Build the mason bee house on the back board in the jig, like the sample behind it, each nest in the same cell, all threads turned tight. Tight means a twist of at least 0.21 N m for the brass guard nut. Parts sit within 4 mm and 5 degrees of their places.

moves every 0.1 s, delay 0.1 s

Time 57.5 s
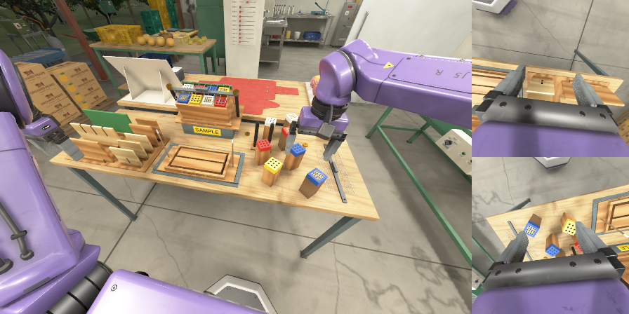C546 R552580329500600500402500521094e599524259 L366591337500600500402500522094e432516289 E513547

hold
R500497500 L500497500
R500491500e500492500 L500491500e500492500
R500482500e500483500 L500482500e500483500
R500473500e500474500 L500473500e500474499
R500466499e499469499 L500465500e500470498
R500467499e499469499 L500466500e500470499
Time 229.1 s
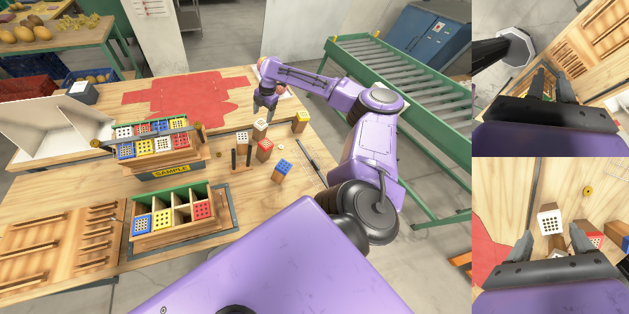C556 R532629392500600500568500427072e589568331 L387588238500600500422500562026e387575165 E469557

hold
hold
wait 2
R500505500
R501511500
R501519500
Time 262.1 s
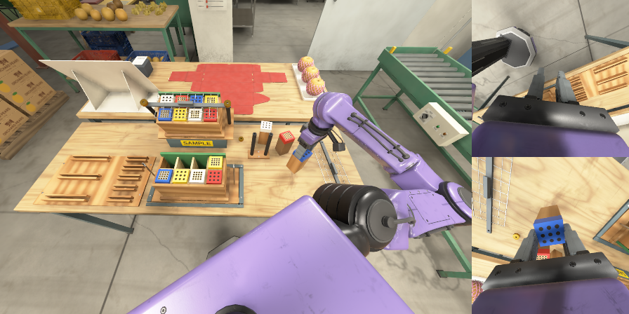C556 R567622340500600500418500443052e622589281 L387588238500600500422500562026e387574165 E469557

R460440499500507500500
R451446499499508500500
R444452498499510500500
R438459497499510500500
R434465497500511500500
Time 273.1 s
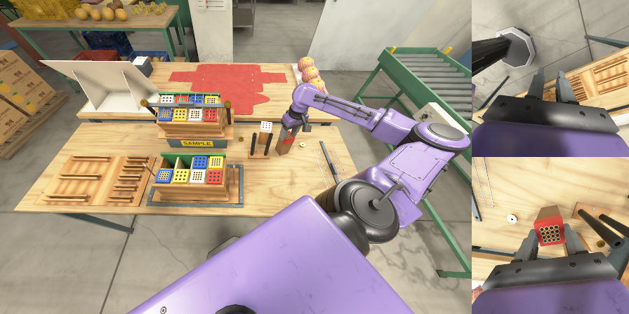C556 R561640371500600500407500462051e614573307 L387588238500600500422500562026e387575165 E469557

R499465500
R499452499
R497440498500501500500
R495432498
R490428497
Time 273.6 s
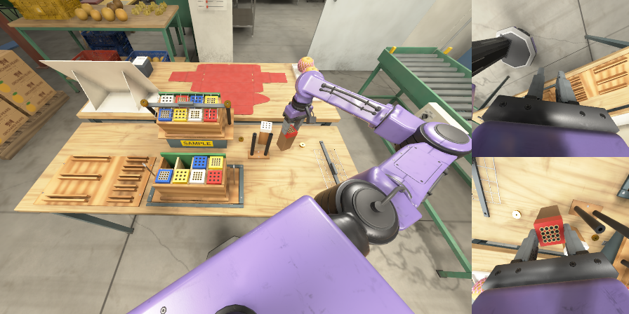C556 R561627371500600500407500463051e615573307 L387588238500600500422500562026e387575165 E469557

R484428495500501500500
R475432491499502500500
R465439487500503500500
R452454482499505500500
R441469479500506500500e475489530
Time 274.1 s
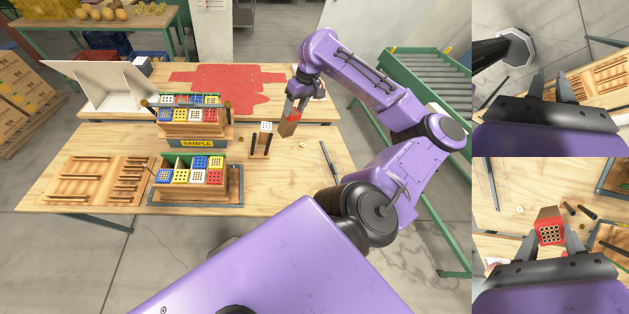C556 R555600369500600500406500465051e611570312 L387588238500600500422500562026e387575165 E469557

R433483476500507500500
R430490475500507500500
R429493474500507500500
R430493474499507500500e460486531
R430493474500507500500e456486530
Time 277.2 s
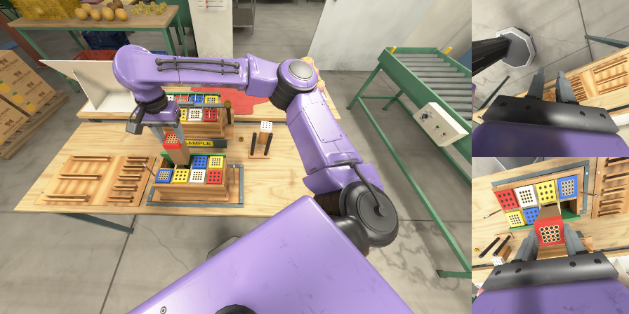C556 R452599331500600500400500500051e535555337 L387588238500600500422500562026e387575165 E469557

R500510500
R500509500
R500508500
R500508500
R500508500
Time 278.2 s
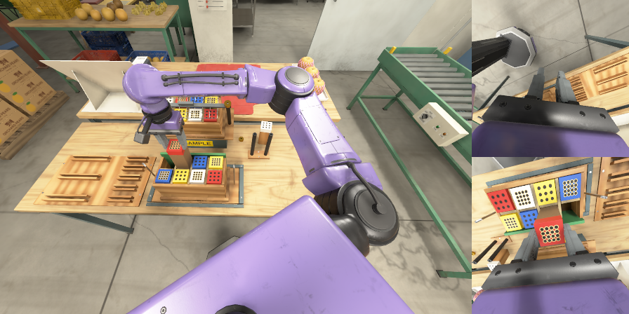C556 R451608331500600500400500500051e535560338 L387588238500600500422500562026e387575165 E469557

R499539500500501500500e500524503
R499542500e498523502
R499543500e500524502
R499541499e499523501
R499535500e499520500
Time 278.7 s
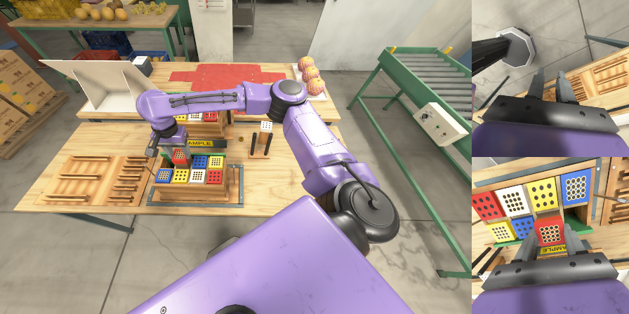C556 R451624331500600500400500501051e535569339 L387588238500600500422500562026e387575165 E469557

R499527499e499516500
R500518500
R501511500
R502506500
hold
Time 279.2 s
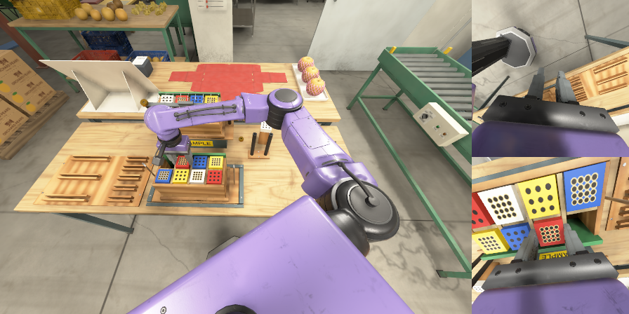C556 R451631331500600500400500501051e535573339 L387588238500600500422500562026e387575165 E469557

hold
hold
hold
R500501500500500500510
R499501500500500500504
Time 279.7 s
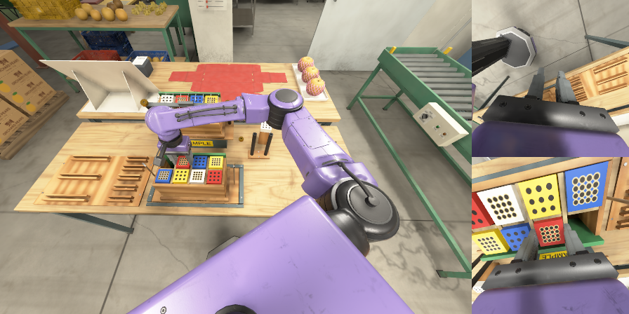C556 R451632331500600500400500501061e535573339 L387588238500600500422500562026e387575165 E469557

hold
R499498500
R500490500
R502480500
R512468501e510481502
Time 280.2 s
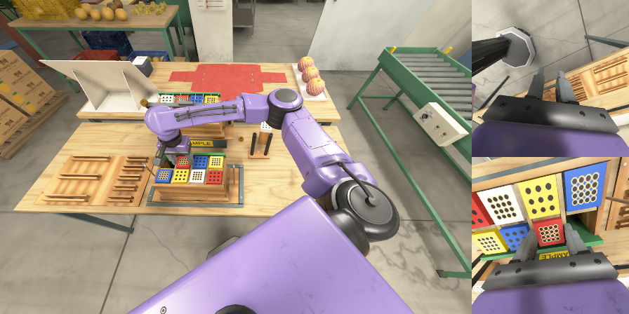C556 R451630330500600500400500501055e535572339 L387588238500600500422500562026e387575165 E469557

R525460502500501500500e523478504
R543464505500502500500e541482506
R558473508500503500517e558488506
R569486512500503499500e567494503
R574494516499503499500e572498498
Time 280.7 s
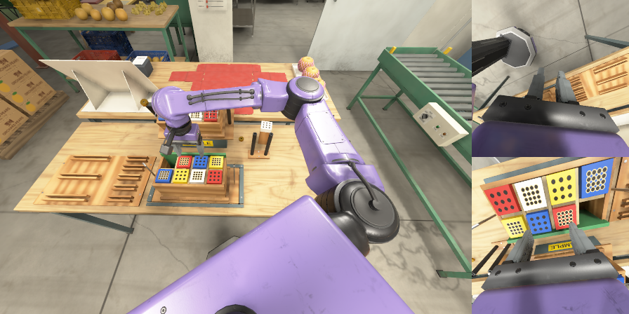C556 R464618332499600501400499503072e545566341 L387588238500600500422500562026e387575165 E469557

R574499520499503499500e573504493
R572501524499503499500e571505488
R571502528500504499500e567507483
R569503532500504499500
R568503537500504499500
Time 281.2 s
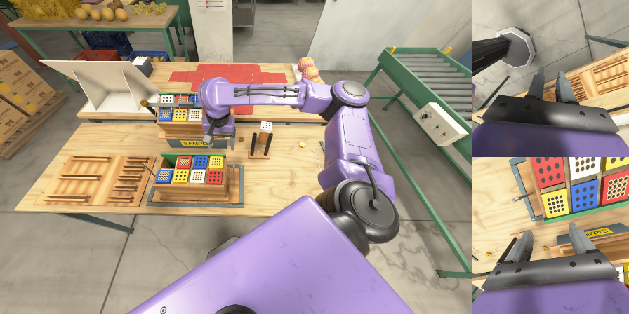C556 R494618342499600500400499508072e578568337 L387588238500600500422500562026e387575165 E469557

R565503541
R562502545500503500500
R559502548500503500500e536506478
R556502552500504500500e527507482
R553503555500504499500
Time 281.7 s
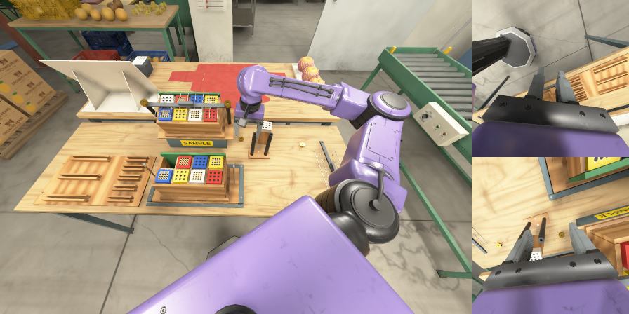C556 R515618358499600500401499511072e593569329 L387588238500600500422500562026e387575165 E469557

R549504558
R545507560501503499500
R540514559
R534522554501502500500
R524527540500502500500
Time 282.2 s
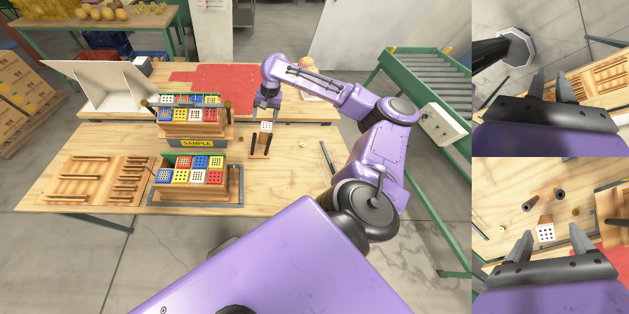C556 R533621380500600500401500515072e598571326 L387588238500600500422500562026e387575165 E469557

R515528526501502500500
R507521513
hold
hold
hold
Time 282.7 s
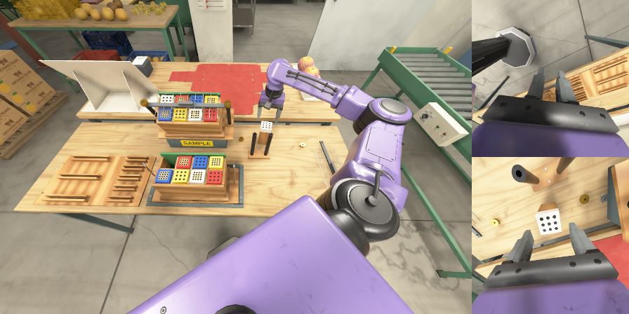C556 R538629389500600500402500517072e596572327 L387588238500600500422500562026e387575165 E469557

hold
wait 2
R500504499
R500508498
R501513498
R501516498
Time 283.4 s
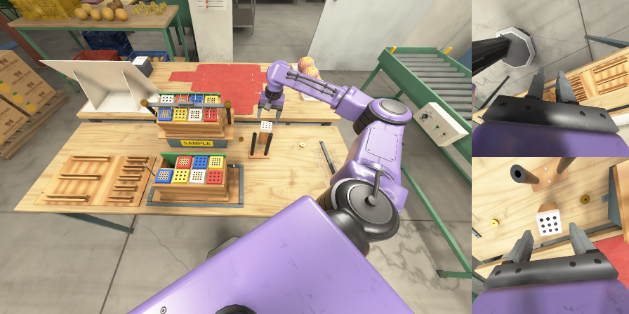C556 R538631388500600500402500517072e596573327 L387588238500600500422500562026e387575165 E469557

R501517498
R500517498e500508499
R500517499e499506501
R500516500e499508500
R500512500e499504501
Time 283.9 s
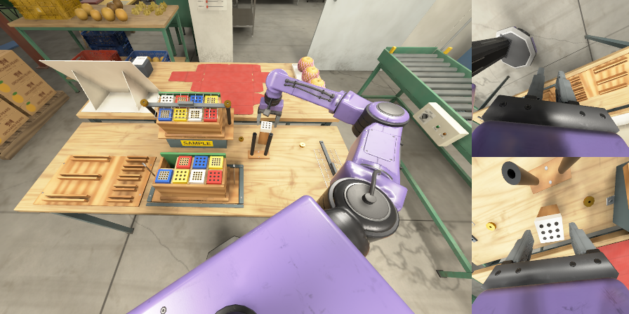C556 R538638388500600500402500517072e596574327 L387588238500600500422500562026e387575165 E469557

hold
hold
hold
hold
R500500500500500500476
hold
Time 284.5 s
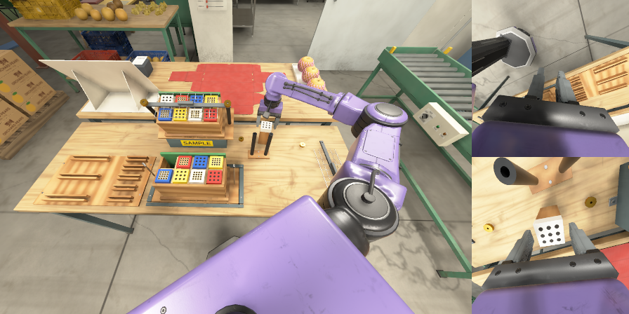C556 R538640388500600500402500517072e596575327 L387588238500600500422500562026e387574165 E469557

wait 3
R500500500500500500495
hold
hold
R500491500
R500481500
R500463500
R499449498
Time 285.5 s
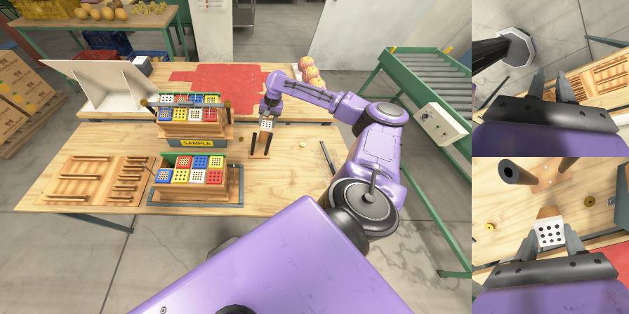C556 R539635388500600500402500517052e596574327 L387588238500600500422500562026e387574165 E469557

R498436496
R496429494
R493426490
R489426485499499500500e494484504
R481432475
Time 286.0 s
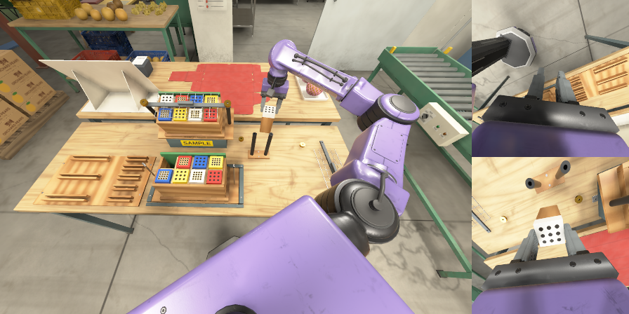C556 R537609385500600500402499517052e596568327 L387588238500600500422500562026e387574165 E469557

R474441466500498499500
R464457456500497499500
R456472449
R450484446499497500500
R446491446499497500500e482489510
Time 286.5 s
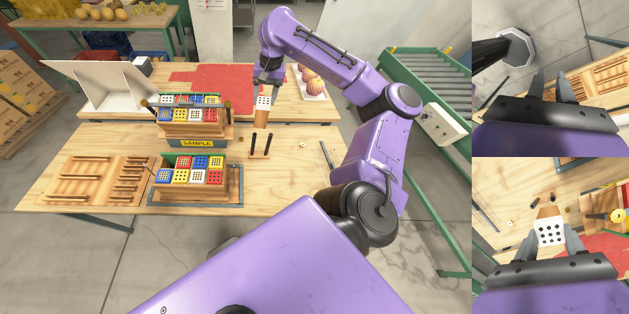C556 R526594372500600501401500515052e594563328 L387588238500600500422500562026e387575165 E469557

R443493448499497500500e474489514
R440494450500497500500e467488516
R438494453500497500500e461486517
R436494456500497500500e454484517
R434493459500497500500e448483516
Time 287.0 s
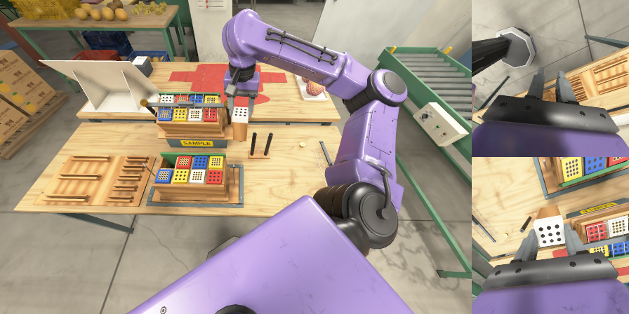C556 R501590351501600501401500510052e580557334 L387588238500600500422500562026e387575165 E469557

R432493463500497501500e441484514
R430493467500497501500e436485511
R428494470500497501500e434484506
R427494474500497501500e430486502
R426494477500497501500e428488497
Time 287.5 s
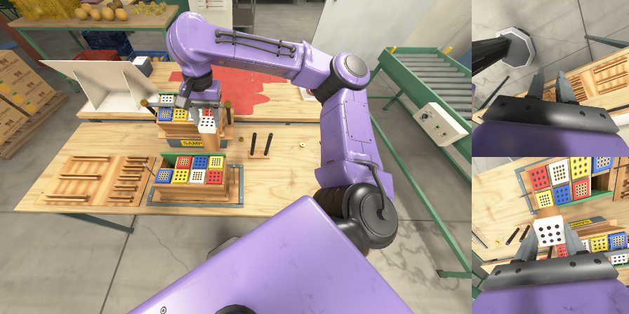C556 R477588339501600501400501507052e562552338 L387588238500600500422500562026e387575165 E469557

R425493481500497501500e426492492
R424494485e425494486
R424496488500498501500e425498480
R427502491e428502476
R443516494501498501500e445512482
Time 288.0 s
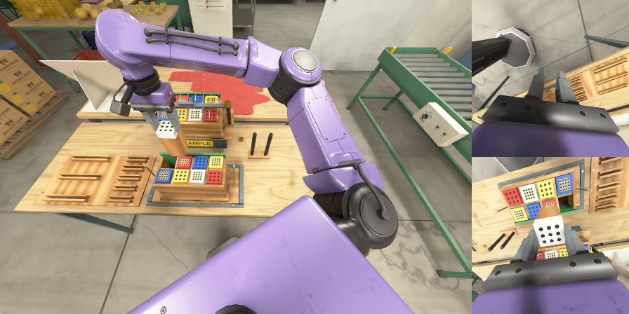C556 R446586331501600500400501503052e528548333 L387588238500600500422500562026e387575165 E469557

R462529497501498501500e465520491
R481534500
R493529501500498501500
R499519501
hold
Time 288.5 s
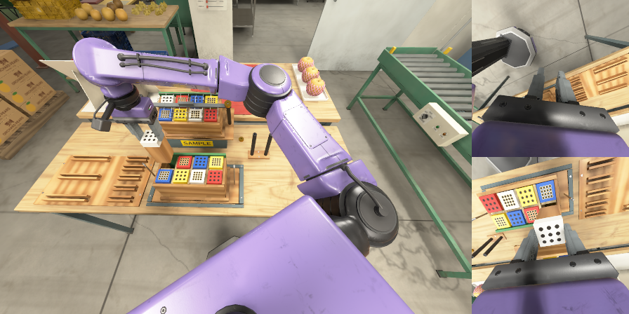C556 R436597330500600500400500501052e519555330 L387588238500600500422500562026e387575165 E469557

R500503500500500500500
hold
hold
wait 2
R500503500
R500507500
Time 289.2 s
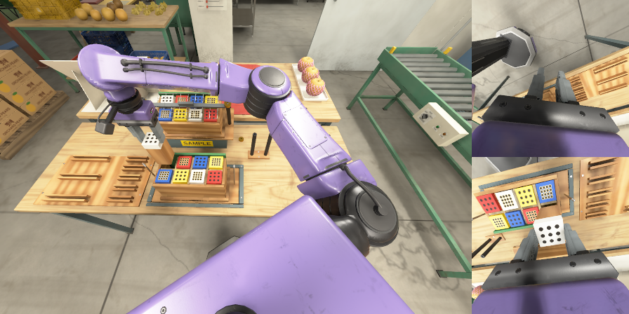C556 R436597330500600500400500501052e519555331 L387588238500600500422500562026e387575165 E469557

R500510501
R501511501
R501510501
R501509500
R500508500
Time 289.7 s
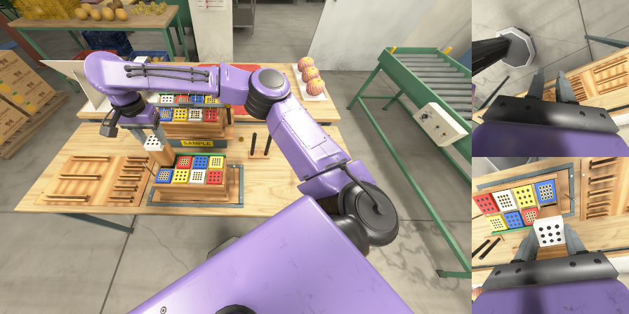C556 R436601331500600500400500501052e519557331 L387588238500600500422500562026e387575165 E469557

R500508500
R500508500
R500508500e499507501
R500512500e500510502
R500517500e499512502
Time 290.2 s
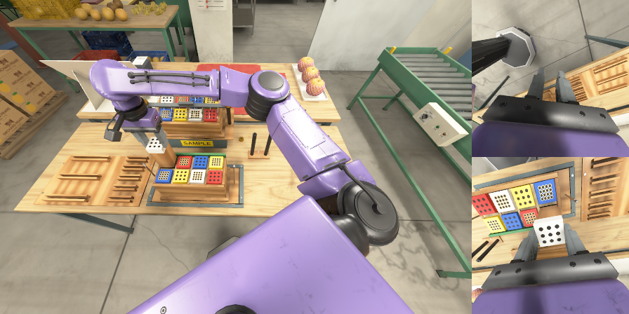C556 R436604331500600501400500501052e520558332 L387588238500600500422500562026e387575165 E469557

R500526500e500516503
R500534500e500518503
R500539500e500521503
R500542500e502523503
R500542500e500523502
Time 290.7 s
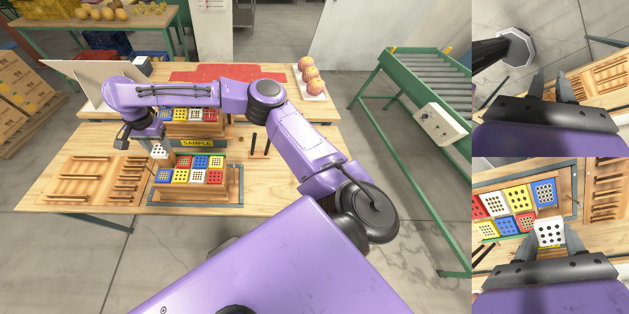C556 R436614331500600500400500501052e520564333 L387588238500600500422500562026e387574165 E469557

R501541500e500522502
R501534500e499518500
R501527500e499515500
R501517500e502510501
R502511500e502507501
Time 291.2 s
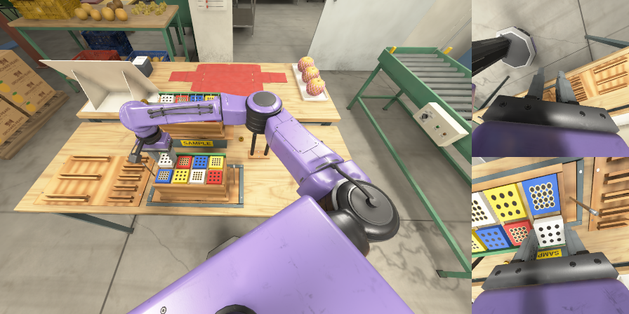C556 R436630331500600500400500501052e520573333 L387588238500600500422500562026e387575165 E469557

R502506500
hold
hold
hold
R500501500500500499510
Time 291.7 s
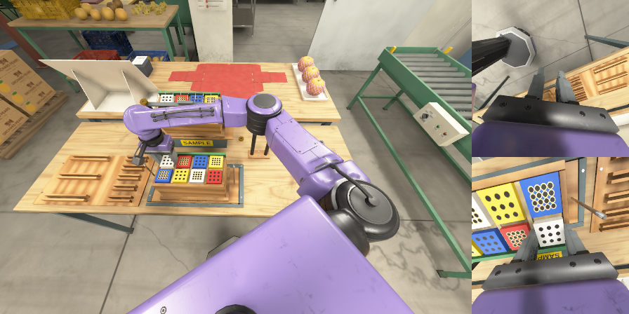C556 R436631331499600500400499501052e520573334 L387588238500600500422500562026e387574165 E469557

R499501500500500499503
hold
R500498500
R500491500
R501481500
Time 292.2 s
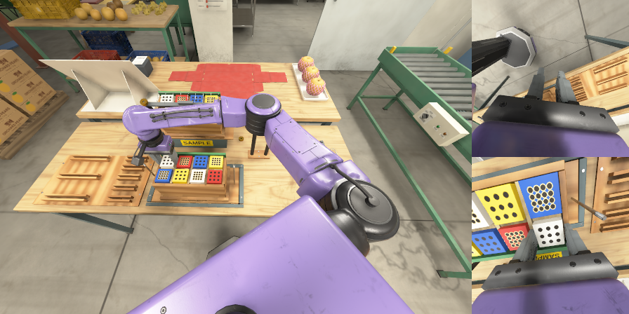C556 R436631331500600500400500501055e520573333 L387588238500600500422500562026e387574165 E469557

R506465502500497500500e506482503
R514454505500493500500e515478506
R526454509500487500500e524480510
R537462514500481500483e535486513
R544475517500477500500e543496515
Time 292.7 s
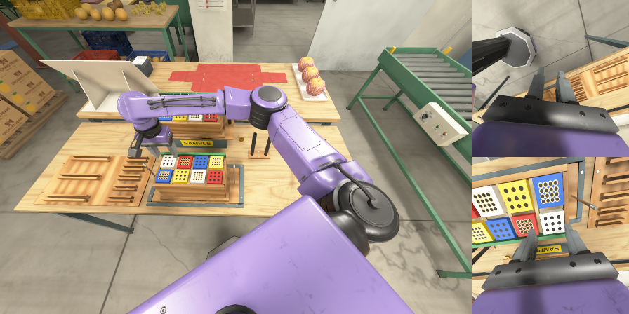C556 R440618333500600501400500493055e526566336 L387588238500600500422500562026e387575165 E469557

R548485519500475500500e546502514
R549492519499474500500e546505512
R550497518499474499500e547510510
R549499518499474499500
R550500518500474499500
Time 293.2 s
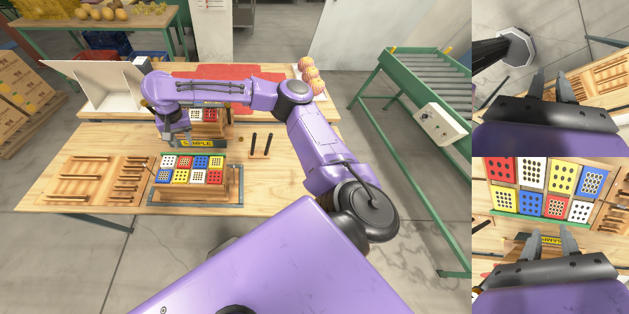C556 R456613339499600500407499464038e540568340 L387588238500600500422500562026e387575165 E469557

R550501519500475499500
R550500519500475500500e546512500
R549500519500475500500
R549500518500474500500
R549500518500474499500
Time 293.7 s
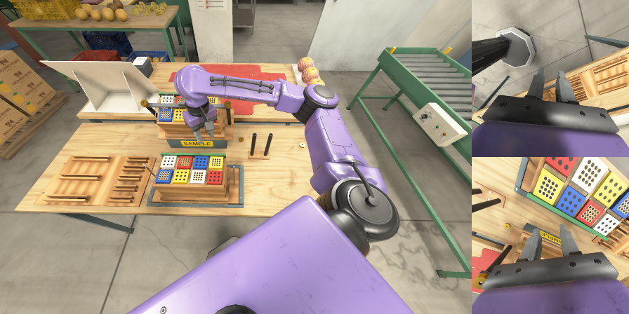C556 R475613347499600500424500435038e558572341 L387589238500600500422500562026e387575165 E469557

R549499518500474499500e542508491
R549500518500475499500e541508489
R549499519500475499500e541510487
R549500519500475500500
R549500519500474500500
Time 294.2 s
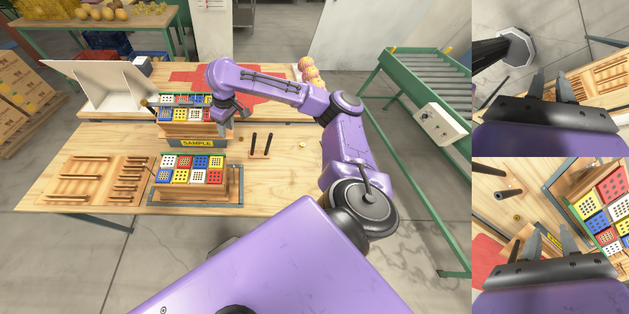C556 R494612354499600500451500413038e575575338 L387588238500600500422500562026e387575165 E469557

R549501518500474500500
R549504518500475499500
R547511518500476499500
R543520517500478499500e529508481
R533526513500483499500
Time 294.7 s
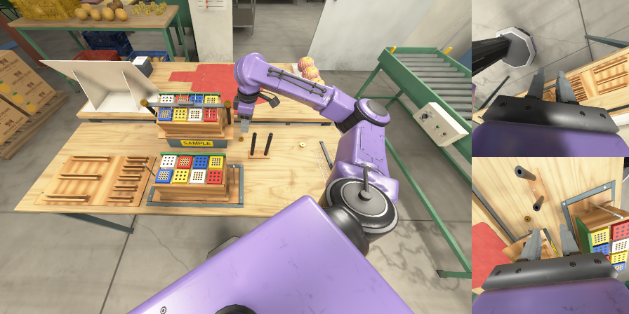C556 R515614362499600500486500401038e592577330 L387588238500600500422500562026e387575165 E469557

R521527508500489500500
R510519504
R504511501
R500504500500499500500
R500501500
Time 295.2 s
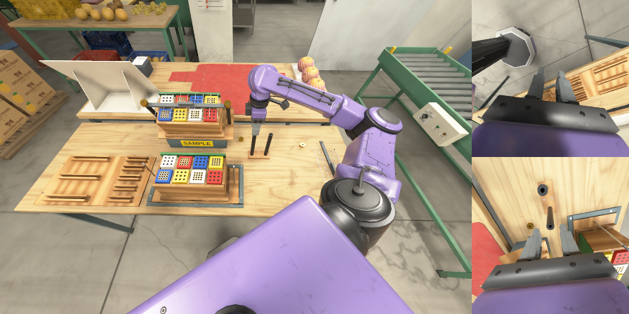C556 R522622365500600500498500400038e596579327 L387588238500600500422500562026e387575165 E469557

hold
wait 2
R501506500
R502512500
R502521499
R501527500
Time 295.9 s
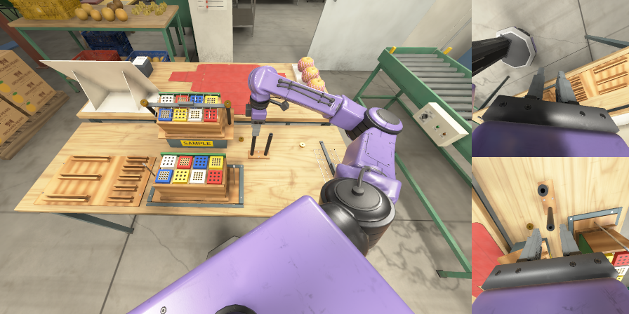C556 R522624365500600500499500400038e596580327 L387588238500600500422500562026e387575165 E469557

R501531500
R501531500
R500528500
R500523500
R500516500
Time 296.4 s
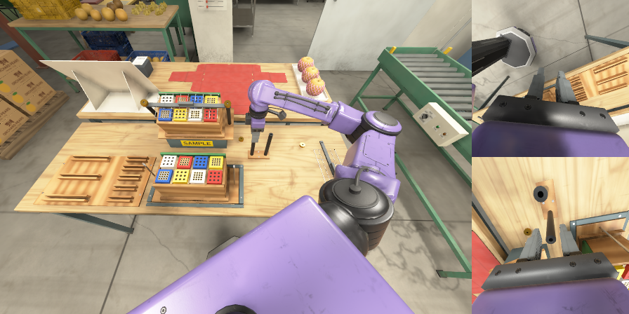C556 R522635365500600500499500400038e597581326 L387588238500600500422500562026e387575165 E469557

hold
hold
hold
hold
R500500500500500500475
hold
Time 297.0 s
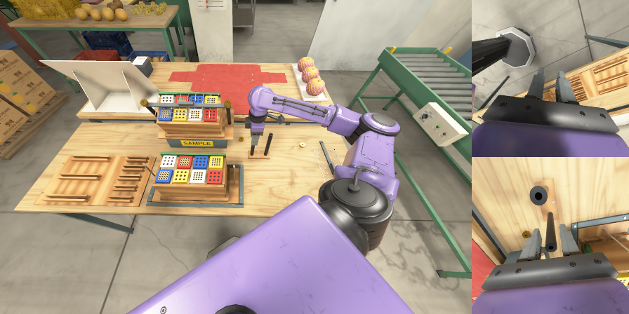C556 R522639365500600500499500400038e597582326 L387588238500600500422500562026e387575165 E469557

hold
hold
hold
R500500499500500500494
hold
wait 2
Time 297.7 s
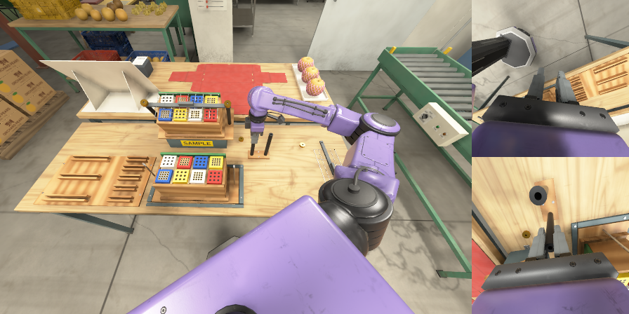C556 R522639365500600500499500400017e597582326 L387588238500600500422500562026e387575165 E469557

R500491500
R500481500e501498500
R500465500e500495501
R498454499
R491443496
R481438492
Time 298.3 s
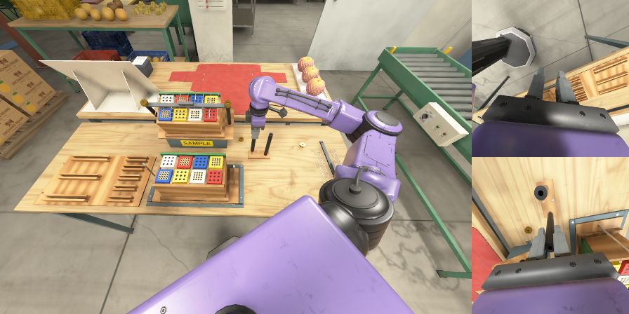C556 R522626364500600500499500400017e596580326 L387588238500600500422500562026e387575165 E469557

R466439486
R454445481e461487525
R445454476e453486527
R440461474e450486525
R436468472e445483524
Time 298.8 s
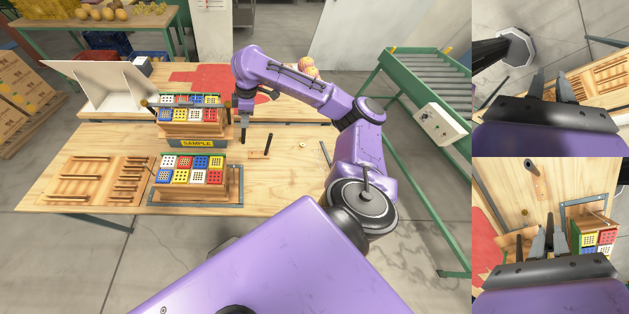C556 R505605357500600500499500400017e582574335 L387588238500600500422500562026e387575165 E469557

R434471471e442480519
R433474470e440479515
R432476470e437478511
R432477470e436477506
R432477471501500500500e434477501
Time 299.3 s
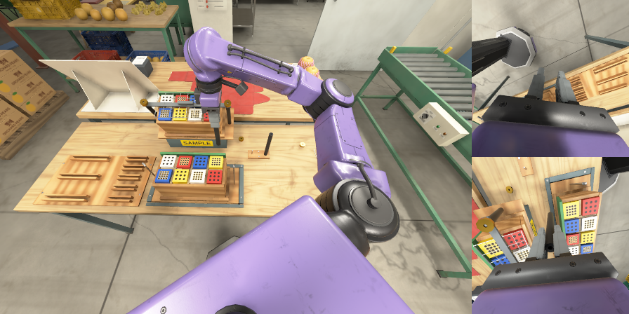C556 R482596347500600500499500400017e564568340 L387588238500600500422500562026e387574165 E469557

R432477470e433479496
R432477470e432479490
R432477470e434480485
R432478471e432478478
R432477471e433480472
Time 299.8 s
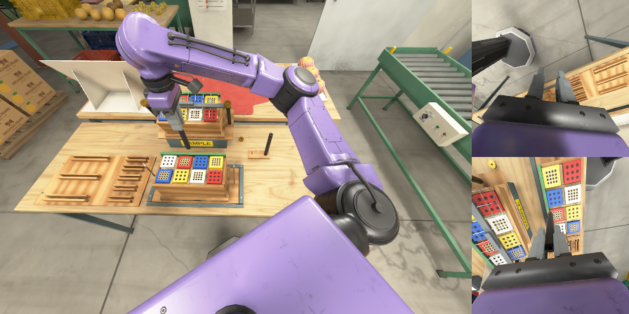C556 R453586334501600500499500400017e532557337 L387588238500600500422500562026e387575165 E469557

R431477471e433483465
R431480470e431484457
R431485470e431488449
R438498473e440497450
R448510477
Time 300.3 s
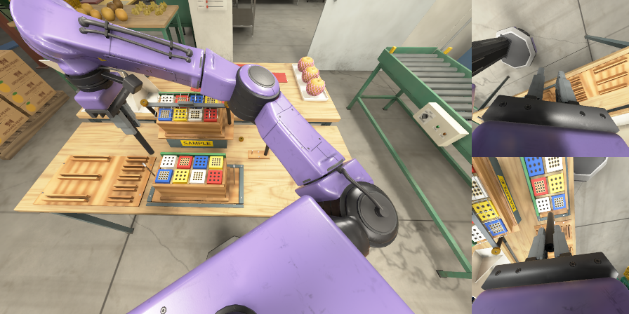C556 R429579324501600500499500400017e511551324 L387588238500600500422500562026e387575165 E469557

R465520485
R481524493
R493524499
R499522501
R500515501
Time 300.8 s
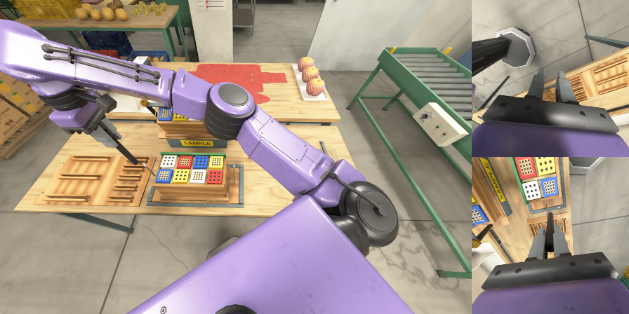C556 R418587318500600501499501400017e498555314 L387588238500600500422500562026e387575165 E469557

hold
hold
hold
hold
hold
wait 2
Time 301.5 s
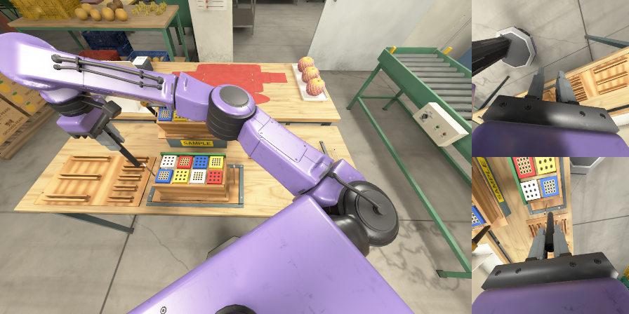C556 R418589318500600500499500400017e499556314 L387588238500600500422500562026e387575165 E469557

hold
R501501505
R501503510
R501504514
R501505515
R500505511e498507500
R500506506
